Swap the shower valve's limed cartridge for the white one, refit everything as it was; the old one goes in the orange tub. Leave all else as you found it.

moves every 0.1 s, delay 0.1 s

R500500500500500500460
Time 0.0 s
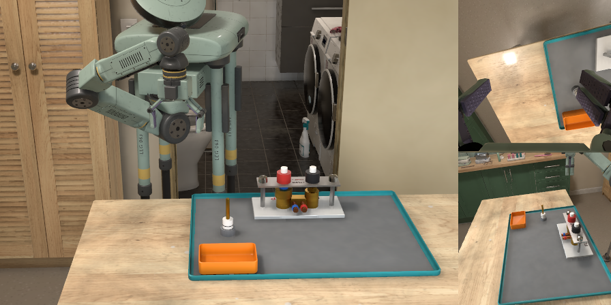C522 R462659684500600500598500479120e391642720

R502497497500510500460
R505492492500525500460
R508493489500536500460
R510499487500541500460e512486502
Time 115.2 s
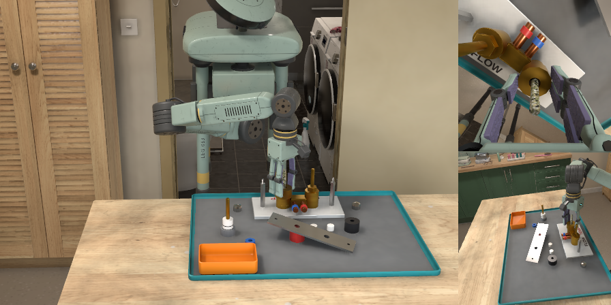C522 R536698672500600500432500427047e455660705

R500500500500448500500e500499500
R500500500500447500500e500501499
R500500500500448500500e500500500
R500500500500448500500e500501500
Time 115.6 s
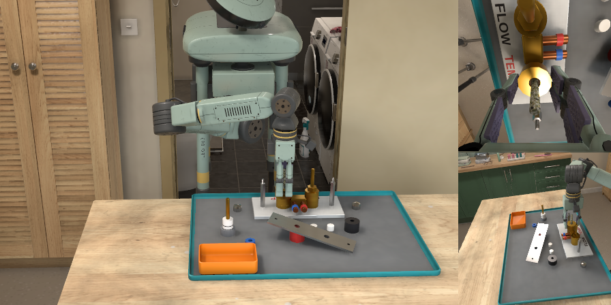C522 R536698672500600500506500400047e455660705

R500500500500447500500e500496502
R500500500499448500500
R500500500499448500500e501499500
R500500499500448500500e500500500
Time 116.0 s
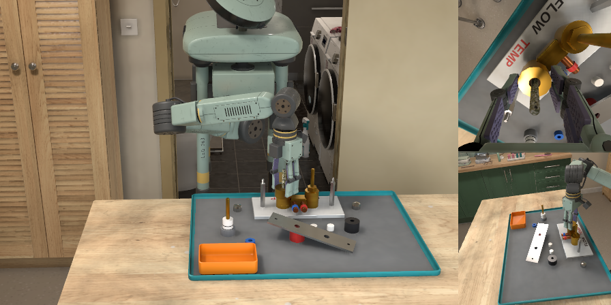C522 R536698672500600500582500443047e455660705

R500500499500447500500e500498501
R500500499499448500500e500502499
R500500499499450500500e500498501
R500500499500458500500e500498501
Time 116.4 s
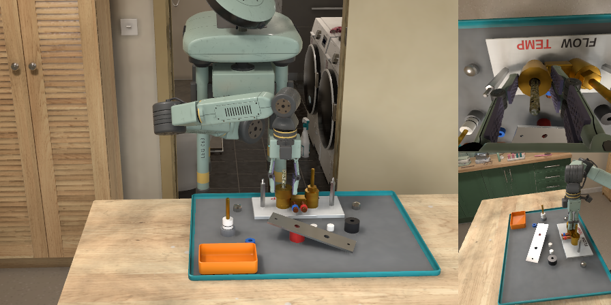C522 R536698672500600500600500509047e455660705

R500500499500470500510
R500500499500484500509
R501500500500495500500
hold
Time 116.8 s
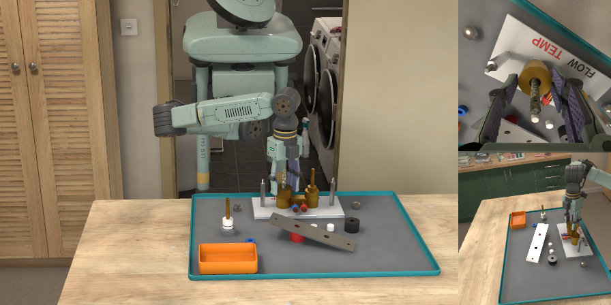C522 R536698672500600500585500553056e456661704

R500500500500504500500
R499500500500523500500
R499500500500544500500
R500500500500552500500
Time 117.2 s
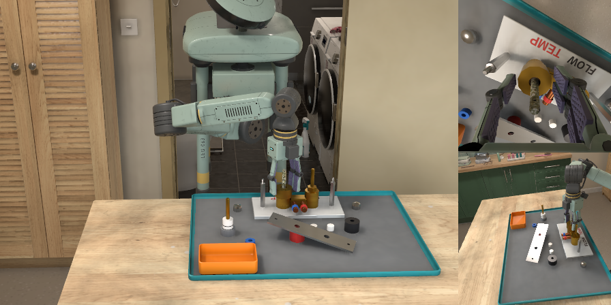C522 R536698672500600500592500540056e455659705

R500500500500553500500e500475513
R500500500500554500500e499487508
R500499501500553499500e499497503
R500500500500554499500e499501500
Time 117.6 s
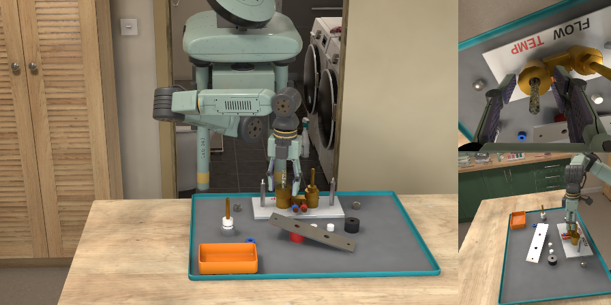C522 R536698672500600500592500461056e455651709

R500500500500554500500e499502499
R500500500500553500500e500500500
R500500500500554500500e500502499
R500500500500555500500e500500500
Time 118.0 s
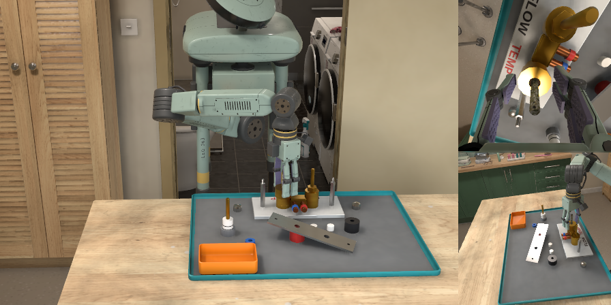C522 R536698672500600500524500403056e455651709

R500500500500554500500e500500500
R500500500500555500500e500502499
R500500500500554500500e500499501
R500500500500554500500e500501499
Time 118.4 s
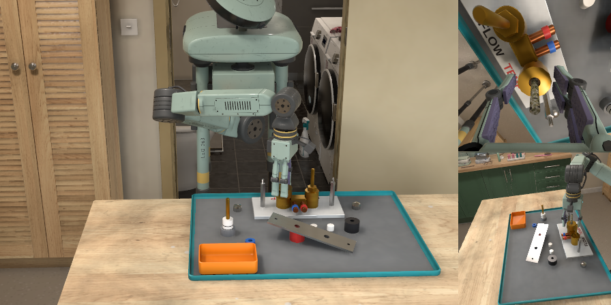C522 R536698672500600500453500412056e455651709

R500499501500553500500e500501499
R501500500500554500500e500501499
R501500500500554500500e500502499
R500500500500554500500e500499501
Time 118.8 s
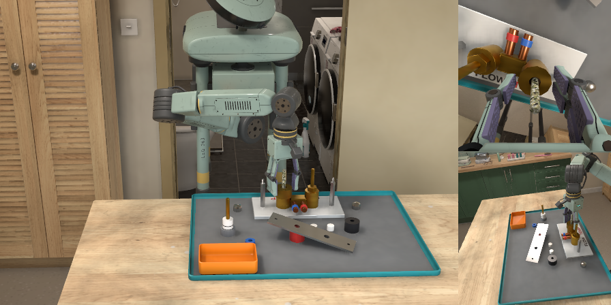C522 R536698672500600500403500474056e455651709

R500500500500554500500e500498501
R500500500500554500500e500496502
R500500499500555500500e500500500
R500500499500553500500e500500500
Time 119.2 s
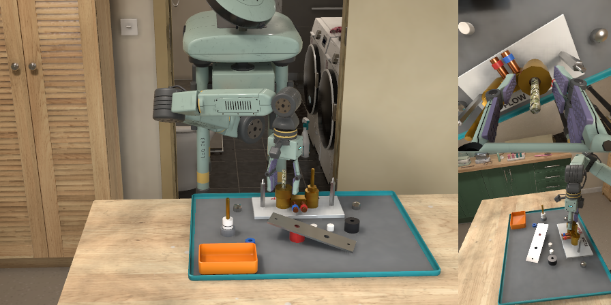C522 R536698672500600500416500555056e455650710

R500500500500550500460e499503499
R500500500500531500460
R500500500500511500460
R500500500500501500460
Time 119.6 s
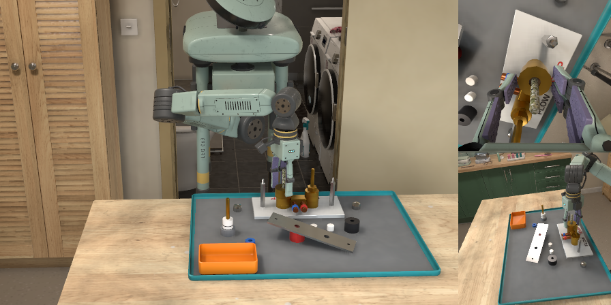C522 R536698672500600500469500595050e455651709

R500500500500499500490
R500500500500500500490
R500500500500500500490
hold
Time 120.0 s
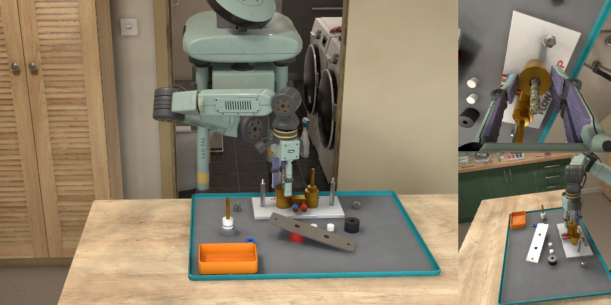C522 R536698672500600500470500595047e456651709

R500500500500496500500
R500500500500477500500
R500500500500456500500e498522489
R500500500500448500500
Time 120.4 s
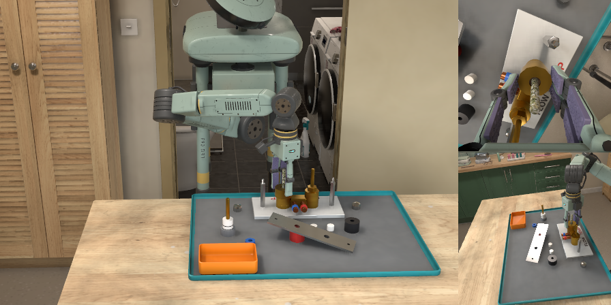C522 R536698672500600500456500590047e455652709

R500500500500447500500e500514493
R500500500500447500500e500507497
R500500500500445500500e500502499
R500500500500446500500e500500500
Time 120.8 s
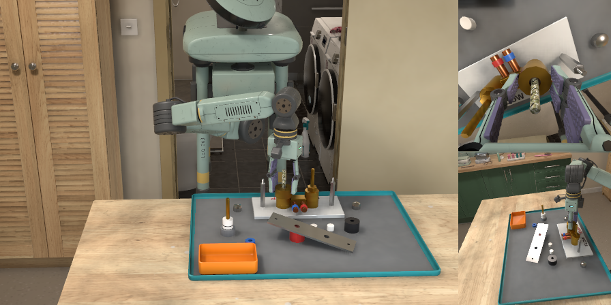C522 R536698672500600500405500530047e455660705

R500500500500446500500e499497502
R500500500500445500500e499502500
R500500500500445500500e500500500
R500500500500446500500e499499501
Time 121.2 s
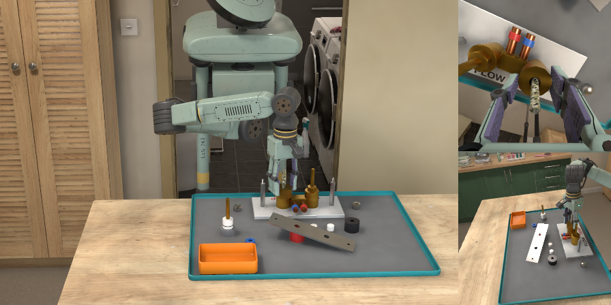C522 R536698672500600500413500450047e455660705

R500500500500445500500e500498501
R500500500500446500500e500502499
R500500500500447500500e500500500
R500500500500447500500e500502499
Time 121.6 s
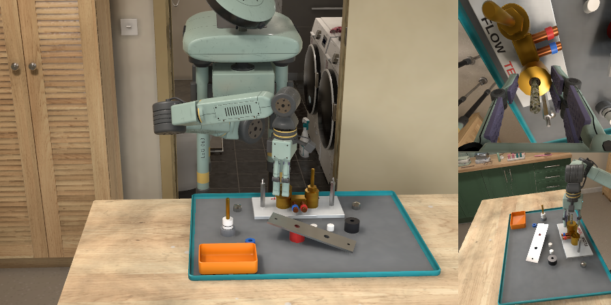C522 R536697672500600500489500401047e455659705

R500500500500446500500e500501500
R500500500500445500500e500497501
R500500500500446500500e500500500
R500500500500446500500e500500500
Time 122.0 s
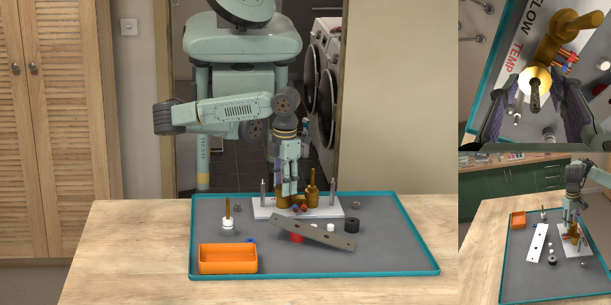C522 R536697672500600500557500418047e455659705

R501500500500445500500e500502499
R501500500500445500500e500497501
R501500500500445500500e500502499
R500500500500446500500e500500500
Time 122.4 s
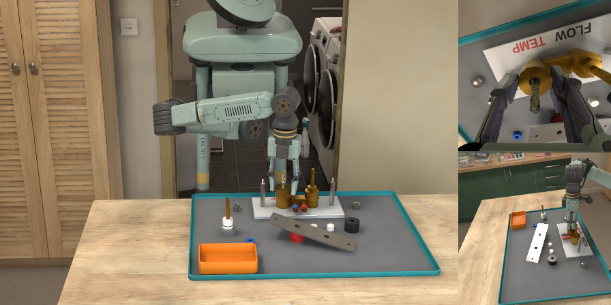C522 R536697672500600500600500497047e455660705

R500500500500450500500e501501499
R500500500500469500500
R500500500500489500500
hold
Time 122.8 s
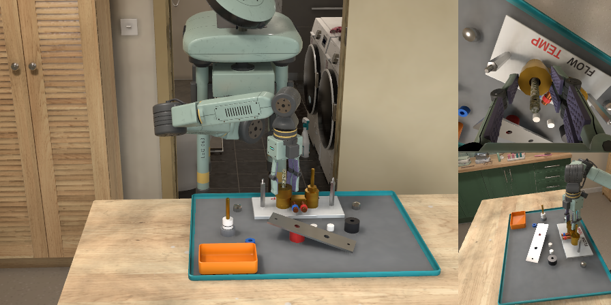C522 R536697672500600500586500552047e456660704

hold
R500500500500501500510
R500500500500501500509
hold
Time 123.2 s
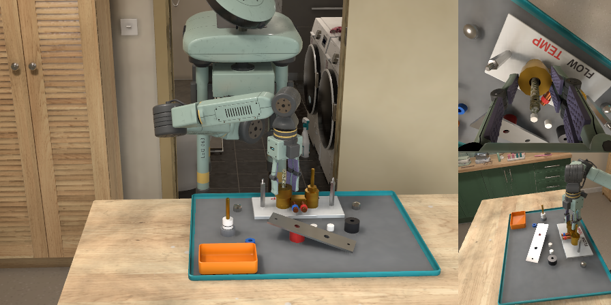C522 R536697672500600500585500553047e456661704

hold
R500500500500503500500
R500500500500523500500
R500500500500544500500
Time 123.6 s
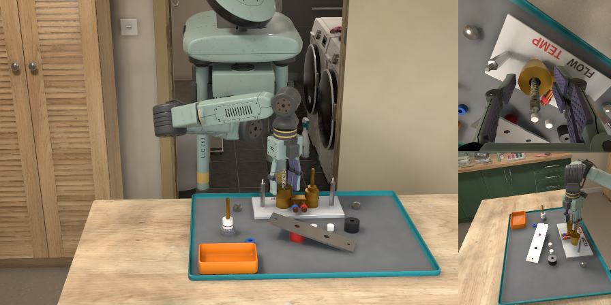C522 R536697672500600500588500548056e455659705

R500500500500553500500
R500500501500553500500e499476514
R500500500500554500500e499487508
R500499500500554500500e499496503
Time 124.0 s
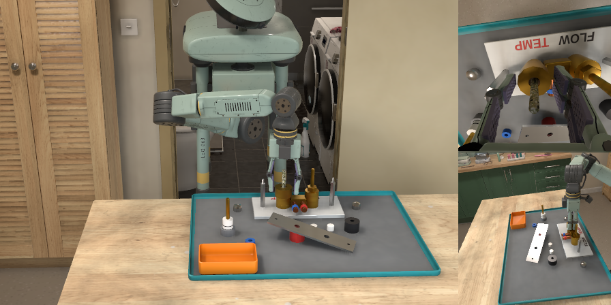C522 R536698672500600500598500480056e455651709

R500500500500554499500e499500501
R500500500500555500500e499503499
R500500500500554500500e500500500
R500500500500554500500e499501500
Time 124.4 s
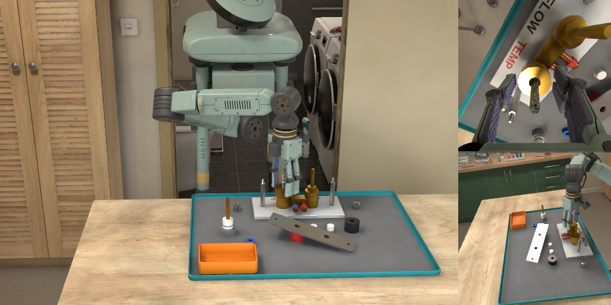C522 R536697672500600500552500414056e455651709

R500500501500553500500e499500500
R500500500500554500500e499501500
R500500500500554500500e500502499
R500500500500554500500e501499500
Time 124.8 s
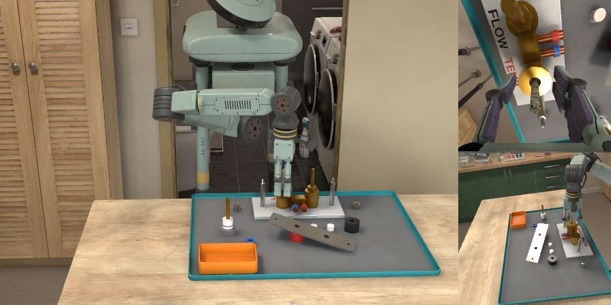C522 R536697672500600500463500407056e455651709

R500500500500554500500e500501499
R500500500500555500500e500500500
R501500500500554500500e500500500
R500500500500554500500e500502499
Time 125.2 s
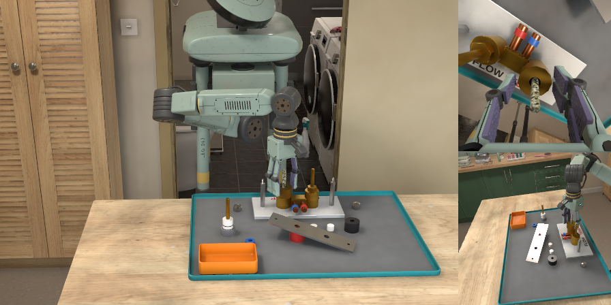C522 R536697672500600500406500465056e455651709

R500500500500554500500e500500500
R500500500500554500500e500501499
R500500500500555500500e500500500
R501500499500554500500e500500500
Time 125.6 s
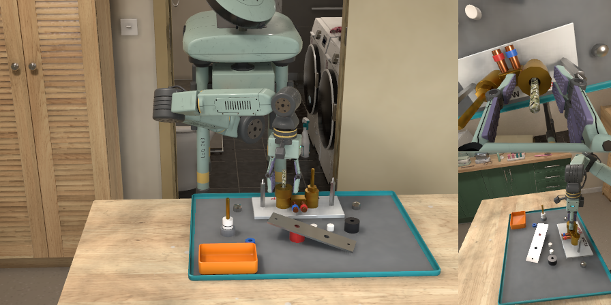C522 R536697672500600500411500545056e455651709

R500500499500554500500e501496502
R500500500500551500500e500499500
R500500500500530500500
R500500500500510500500
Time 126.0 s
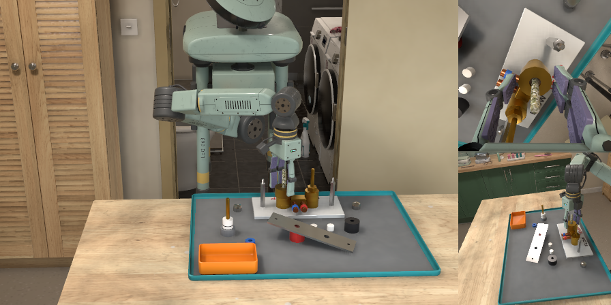C522 R536697672500600500466500594056e455651709

hold
R500500500500500500460
R500500500500500500460
R500500500500500500460
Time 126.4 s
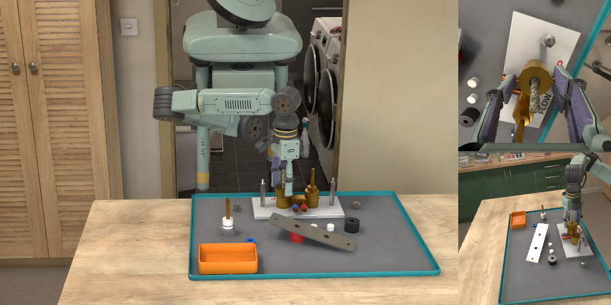C522 R536697672500600500470500595055e455650710

R500500500500500500460
R500500500500500500490
R500500500500500500490
R500500500500500500490
